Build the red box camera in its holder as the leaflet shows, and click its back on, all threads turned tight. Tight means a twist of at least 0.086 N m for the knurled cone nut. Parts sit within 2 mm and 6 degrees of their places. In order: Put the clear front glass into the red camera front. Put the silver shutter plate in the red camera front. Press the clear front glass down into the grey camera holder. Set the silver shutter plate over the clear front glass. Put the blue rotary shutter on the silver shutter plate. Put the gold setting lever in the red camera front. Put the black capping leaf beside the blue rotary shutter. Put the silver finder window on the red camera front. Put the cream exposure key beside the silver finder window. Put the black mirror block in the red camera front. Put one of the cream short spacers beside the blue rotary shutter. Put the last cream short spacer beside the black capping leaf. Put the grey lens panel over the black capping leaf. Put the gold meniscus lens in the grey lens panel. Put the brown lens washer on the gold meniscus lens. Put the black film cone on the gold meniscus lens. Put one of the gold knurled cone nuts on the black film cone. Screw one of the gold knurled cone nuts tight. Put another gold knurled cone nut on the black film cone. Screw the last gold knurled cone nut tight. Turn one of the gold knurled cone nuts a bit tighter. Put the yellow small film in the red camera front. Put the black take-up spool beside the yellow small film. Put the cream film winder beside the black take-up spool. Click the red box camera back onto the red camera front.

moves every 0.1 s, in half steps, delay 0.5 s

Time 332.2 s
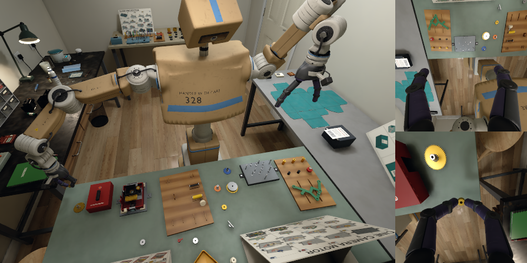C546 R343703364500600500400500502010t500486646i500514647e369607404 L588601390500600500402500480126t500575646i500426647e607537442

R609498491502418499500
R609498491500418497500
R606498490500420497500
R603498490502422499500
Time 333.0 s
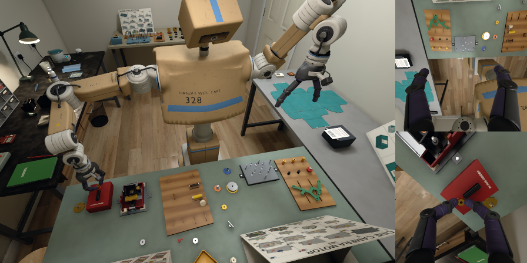C546 R384696359500600500452500412010t500486646i500514647e368604405 L588601390500600500402500480126t500575646i500426647e607537441

R528496500499478498500
R510498502
hold
hold
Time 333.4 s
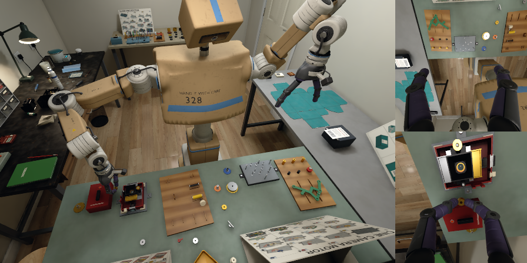C546 R405696356500600500506500400010t500486646i500514647e373608395 L588601389500600500402500480126t500575646i500426647e607537441

R501496502
hold
hold
R500496503
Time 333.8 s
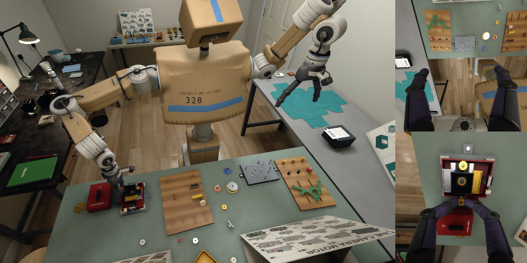C546 R410696355500600499520499402010t500486646i500514647e375610391 L588601390500600500402500481126t500575646i500426647e607537442

hold
hold
R501496502
hold
R501502502
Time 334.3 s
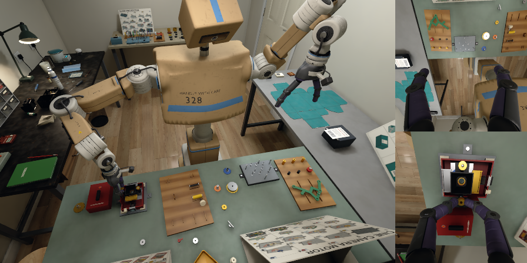C546 R410696355500600500520500402010t500486646i500514647e375610391 L588601390500600500402500480126t500575646i500426647e607537442

R501510502
R501512502
R501510502
hold
R501500502
hold
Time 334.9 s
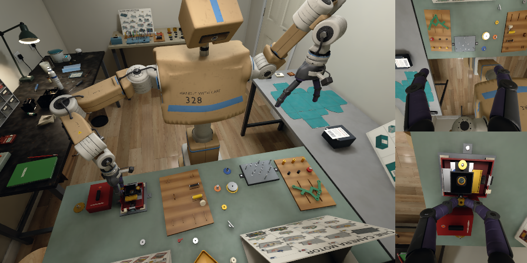C546 R410696355500600500520500402010t500486646i500514647e375610391 L588601390500600500402500480126t500575646i500426647e607537442

hold
R503502503
R503506503
R501506502
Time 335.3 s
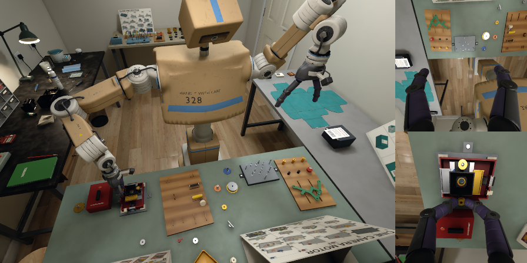C546 R410699355500600500520500402010t500486646i500513646e376611391 L588601390500600500402500480126t500575646i500426647e607537442

hold
hold
hold
hold
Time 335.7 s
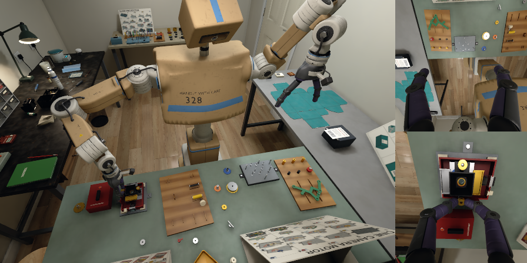C546 R410700355500600500520500402010t500486646i500514647e376611391 L588601390500600500402500480126t500575646i500426647e607537442

Rt500503499i500496499
Rt500501500i500499500
Rt500498500i500502500
Rt500496500i500504500
Ri500504500
hold
Rt500499500
hold
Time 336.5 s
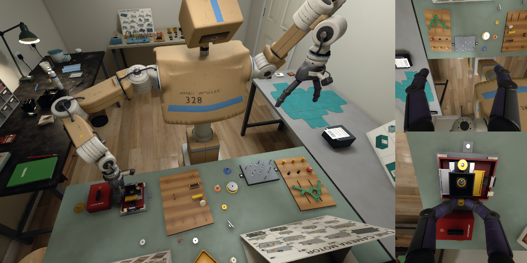C546 R410700355500600500520500402012t500485647i500514647e376611391 L588601390500600500402500480126t500575646i500426647e607537441

hold
hold
R501488502
R501480504
R503476503e502484493
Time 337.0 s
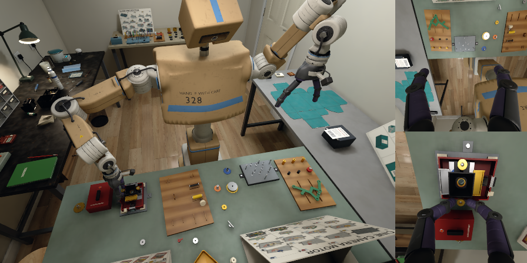C546 R410700355500600500520500402020t500482646i500518647e376611391 L588601390500600500402500480126t500575646i500426647e607537442

R501478502
hold
R500494503501500502500
hold
R503496503
R503496503
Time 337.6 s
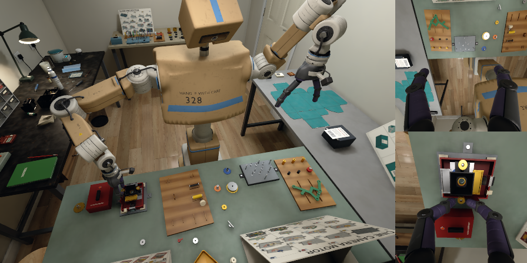C546 R410698355500600500520499402020t500482646i500518647e376609391 L588601390500600500402500480126t500575646i500426647e607537442

R501496502500492500500t500506500i500495500
R501498502500456500500
R503498503500416500500t500506500i500495500
R503496503500394500500t500506500i500494500
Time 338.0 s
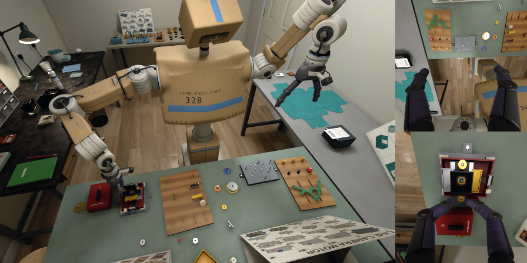C546 R410696355500600500520500402020t500482646i500518647e376609390 L588601390500600500402500480126t500575646i500426647e607537442

R500496503500388500500t500506500i500495500
R501496502500388500500t500506500i500494500
R501498502500388500500i500494500
R501498502500390500500t500502499i500497499
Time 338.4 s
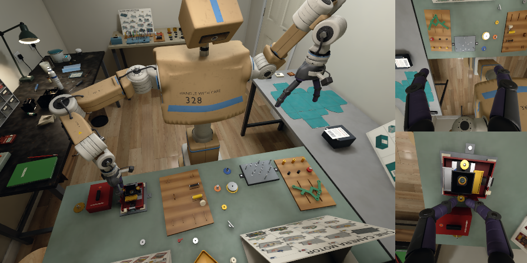C546 R410696355500600500532500405013t500486647i500515647e376609390 L588601390500600500402500480126t500575646i500426647e607537442

R501498504500390500500t500504498i500496498
R501496504500392500500i500496498e502492496
R503496503500390500500t500503499
R503496500500388500500t500503499
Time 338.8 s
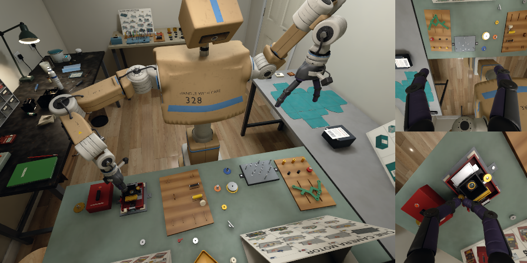C546 R410696355500600500590500456000t500493647i500509647e376609390 L588601390500600500402500480126t500575646i500426647e607537442

R501498502500388500500
R501498502500390500500
R503496503498390501500
R503496503498390501500
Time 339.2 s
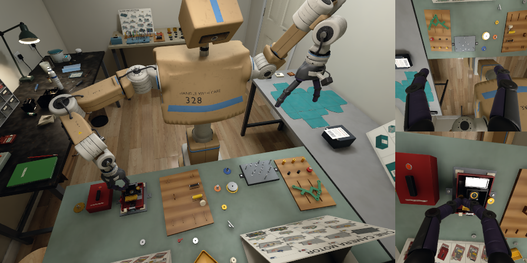C546 R410696355500600500594500534000t500494646i500508647e376608390 L588601390500600500402500480126t500575646i500426647e607537442

R500496503500392500500
R500498503500392500500
R501498502500390500500e502492496
R501498502500390500500
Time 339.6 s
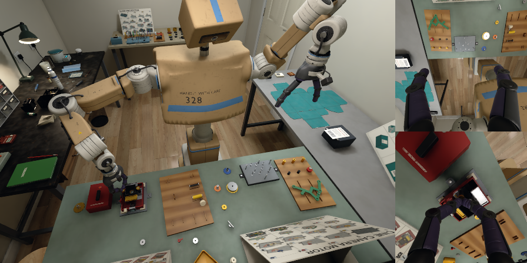C546 R410696355500600501540499592000t500494646i500508647e376608390 L588601390500600500402500480126t500575646i500426647e607537442

R501496502500388500500
R501496504500392500500
R501496504500390500500
R503498503500388500500
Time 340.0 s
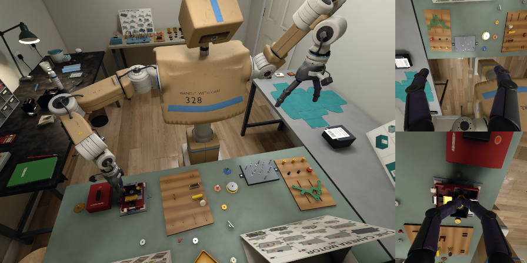C546 R410696355500600500462500592000t500494646i500508647e376608390 L588601390500600500402500480126t500575646i500426647e607537442

R501498502500396500500t500502499i500497499
R501496502500436500500
R501496502500476500500
hold
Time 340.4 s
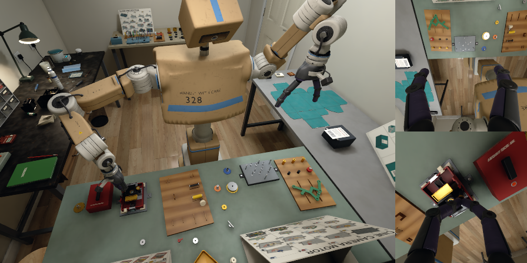C546 R410696355500600500407500537000t500494646i500508647e376606390 L588601390500600500402500481126t500575646i500426647e607537442

hold
R501504504500546500500
R501512504500592500500
R503510503500612500500e503502495
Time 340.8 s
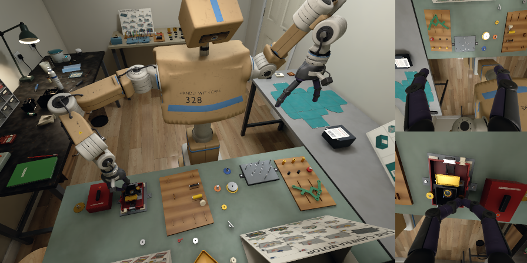C546 R410696355500600500404500471000t500494646i500508647e376606390 L588601390500600500402500480126t500575646i500426647e607537442

R501506502500612500500t500503499i500496499
R501506502500612500500
R501506502500612500500
R500506503500614500500
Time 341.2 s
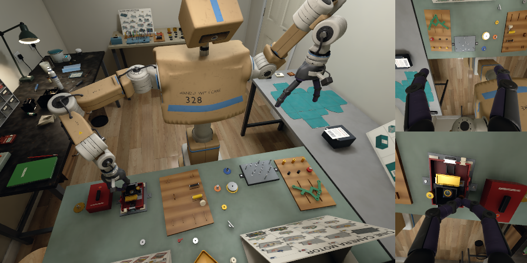C546 R410697355500600500402500480000t500494646i500508647e376607390 L588601390500600500402500480126t500575646i500426647e607537442

R500506503500612500500
R500506503498614501500
R500506503500614500500
R500506503500614500500
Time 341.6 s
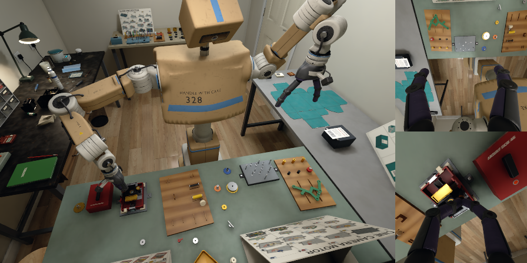C546 R410697355500600500418500558000t500495646i500508647e376607389 L588601390500600500402500480126t500575646i500426647e607537441

R500506503500616500500e505500493
R500506503500612500500
R500506503500612500500
R500506503500614500500
